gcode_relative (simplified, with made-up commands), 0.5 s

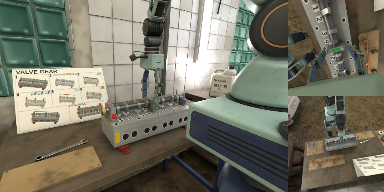R 424 30 986, 0 0 -100, 100 0 0, 84. Base. Camera -89 393 1159, 81 -52 -27, -53 -85 2

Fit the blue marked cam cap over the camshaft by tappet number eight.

G91 G1 X-10.6 Y-62.9 Z37.4 A0.0 B-0.1 C-1.0 S84.3
